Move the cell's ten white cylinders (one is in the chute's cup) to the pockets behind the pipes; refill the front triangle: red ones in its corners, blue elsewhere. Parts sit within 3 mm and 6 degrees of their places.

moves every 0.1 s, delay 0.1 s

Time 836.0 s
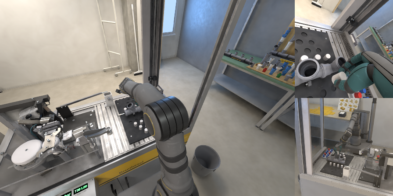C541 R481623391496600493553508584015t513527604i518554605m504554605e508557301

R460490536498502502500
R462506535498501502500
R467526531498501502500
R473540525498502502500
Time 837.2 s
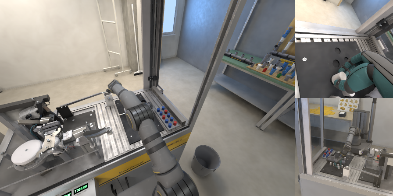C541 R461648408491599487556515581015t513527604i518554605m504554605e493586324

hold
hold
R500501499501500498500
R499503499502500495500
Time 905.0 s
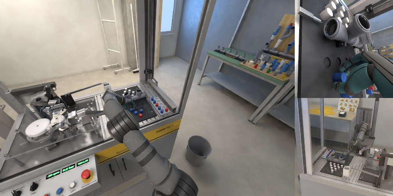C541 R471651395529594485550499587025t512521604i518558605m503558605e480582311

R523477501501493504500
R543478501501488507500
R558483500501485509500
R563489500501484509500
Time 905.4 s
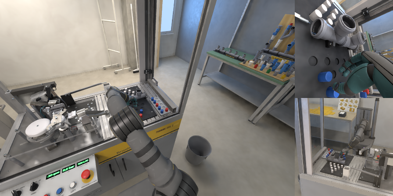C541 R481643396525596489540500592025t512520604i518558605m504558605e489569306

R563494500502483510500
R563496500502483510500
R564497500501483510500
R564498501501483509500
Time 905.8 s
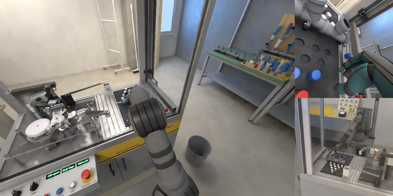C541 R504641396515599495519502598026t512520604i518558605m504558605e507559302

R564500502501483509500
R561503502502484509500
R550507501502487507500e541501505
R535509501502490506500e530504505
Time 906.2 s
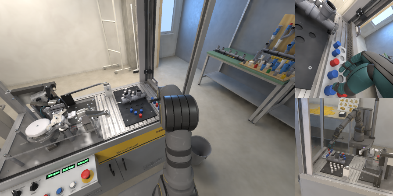C541 R526642396504600499498501600026t512520604i518558605m504558605e525557303

R518507501e517504505
R508504501
hold
hold
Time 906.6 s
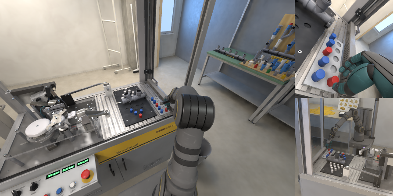C541 R533644397500600500491500600026t512520604i518558605m504558605e529558304

R500500500
R500501500
R500507500
R500514500
R500515500
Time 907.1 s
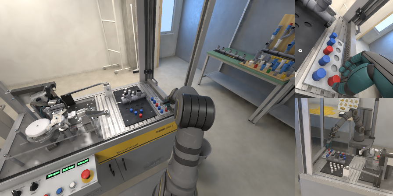C541 R533647397500600500491500600026t512520604i518558605m504558605e529558305

R499512500t501503500i500497500m500498500
R500507500t501505500i500495500m500496500
R500505500
Rt500501500i500499500m500498500
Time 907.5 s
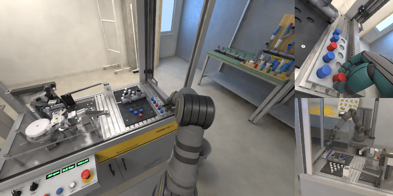C541 R533650396500600500491500600018t513524604i518554605m504555605e530559306

Rt500504499i499497499
hold
R500498501
R500492501
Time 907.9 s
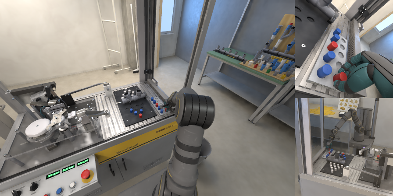C541 R533650397500600500491500600016t513525604i517554605m504555605e530559306

R499484500
R495475500499502500500
R488470501499505500500
R473476503498511501500
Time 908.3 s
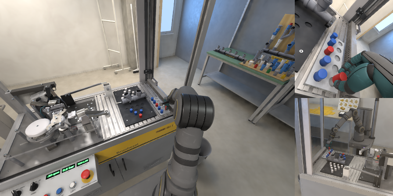C541 R530641397500600499495501600016t513525604i517554605m504555605e527557303

R459485504497516501500
R450493505497519501500
R448496505497520501500
R447499504497521501500
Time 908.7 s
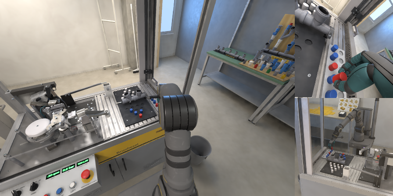C541 R512638398497600495519505598016t513525604i517554605m504555605e515557303

R447500505497521501500
R446501505498520501500t500504499i500497499m500499500
R447501504498520501500i500496499
R447502504497520501500t500505499
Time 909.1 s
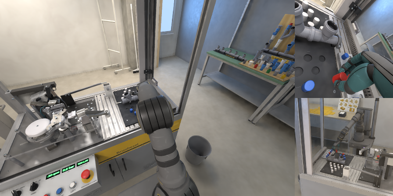C541 R492638400495600493544509590016t512526604i517553605m504554605e501562305

R448502504497520501500
R447504505497520502500t501505499i500496499
R448505504498520502500m500499499
R452510504498520502500m500498499
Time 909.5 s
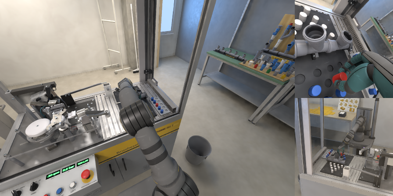C541 R472640401491599491565513575015t512526604i518553605m504554605e489573311

R458515503497519501500
R473521502497515501500
R488523501498510501500
R498516501500505501500
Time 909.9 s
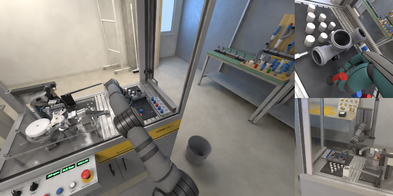C541 R463648401488599490578515561015t512526604i518553605m504554604e483586317

Rt501504499m500499500
Rt501503499i500497499m499500500
hold
hold
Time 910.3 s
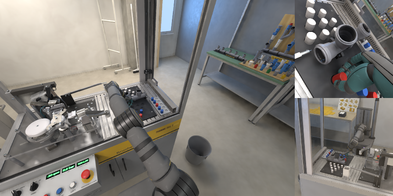C541 R463649402488599491578515561016t513526604i518553605m503554605e483587318

R500501500499500500500
R500504500498500499500
R500504500
R501503501m501500500
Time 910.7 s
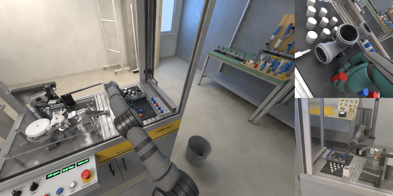C541 R463650402489599489578516560016t513526604i518553605m503554605e483588318

R502502501t500504499
R503501502
R503501501m500499500
R501502501501500499500
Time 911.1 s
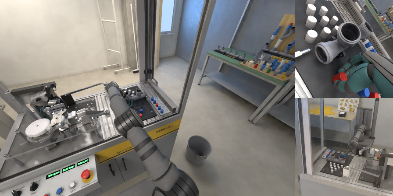C541 R463650402489599489578516560016t512526604i518553605m504554605e483589319

R499502499504500495500
R497502498507500490500
R497501497507500490500t500501500i500499500
R498501498506500493500t500499500i500501500m500501500
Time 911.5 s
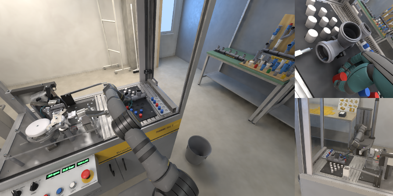C541 R463651401499600496579503561016t512525604i518553605m504554605e480590316

Rt500499500i500502500m500502500
Rt500498500i500502500m500503500
Rt500498500i500503500m500503500
Rt500497500
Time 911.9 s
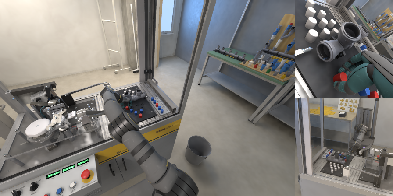C541 R463651401501600499579500561020t512523604i518556605m503556605e479590315

Ri500502500m500502500
Rt501498500
Ri500501500
R501495500
R501486501t500499500
R509478505500498500500
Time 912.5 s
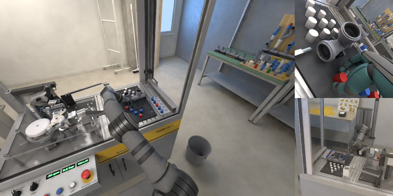C541 R463650401501600498579500561025t513521604i518558605m503558605e479589315

R523473512500494500500
R537473519500491500500
R546476523500489500500
R550481525501489500500
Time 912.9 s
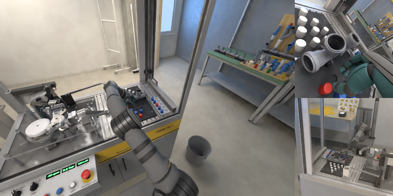C541 R472641406501600499574500567026t513520604i518558605m503558605e485582316

R551484525501488501500
R551488526501489501500
R552493526500489501500
R551501526500489500500
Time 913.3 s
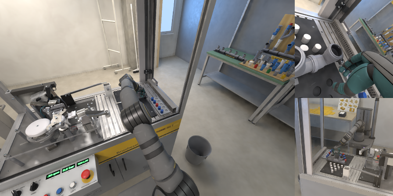C541 R490636416500600499563500577026t513520604i518558605m503558605e494577319

R549511525501489500500
R540519520501490500500
R526523513501493500500
R511519506501495501500
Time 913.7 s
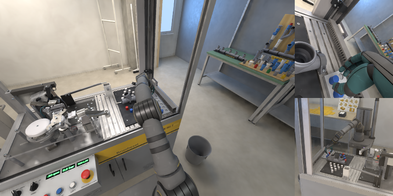C541 R508641425500600499551500586026t513520604i518558605m503558605e502579324

hold
R501504500
hold
hold
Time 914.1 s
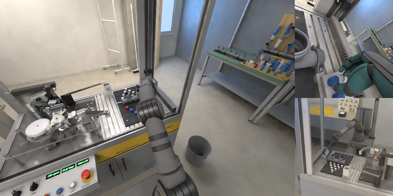C541 R509644425500600500549500587026t513520604i518558605m503558605e502579325

hold
R500507500
R501513500
R501515500
R500511500t500501500i500499500m500498500
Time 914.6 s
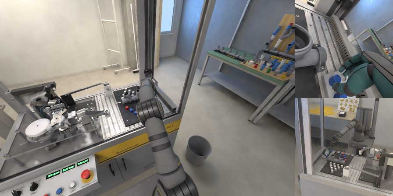C541 R509648425500600500550500587026t513520604i518558605m503558605e502580325

R500507499t500504500i500496500m500496500
R500505500
Ri500496500m500496500
Rt500499500i500501500m500501500
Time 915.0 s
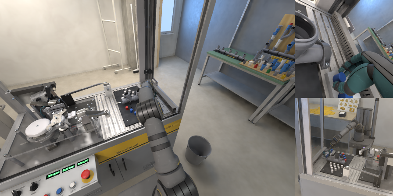C541 R509650425500600500550500587018t513524604i518554605m503554605e502581326

Rt500503500i499498500m500499500
R501498500t500506499i499497499m500499500
R500492500
R500483499i500497499
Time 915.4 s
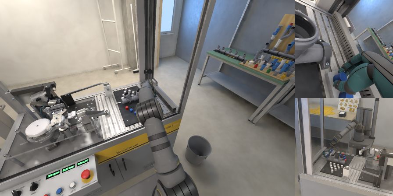C541 R509649425500600500550500587016t513526604i517554605m503554605e502581325

R496473496499500500500m500498499
R491468491498500501500
R478475481496500502500t501504499
R466487470495500503500i500497499
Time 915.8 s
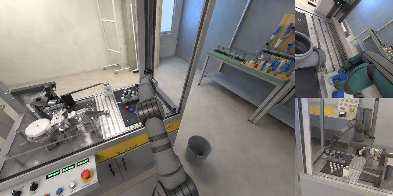C541 R505640422498600498550502587015t513526604i518553605m503553605e502576322

R457499463494500503500
R456507462494500503500i500496499
R458514463494500503500t500505499
R462518466494500503500
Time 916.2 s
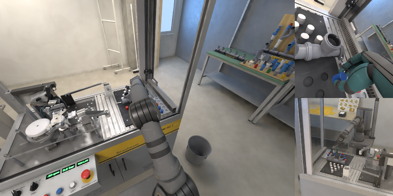C541 R489641408495599491549510586015t513526604i518553605m503553605e496571314

R471520474
R481519484497500502500
R491513492498500501500
hold
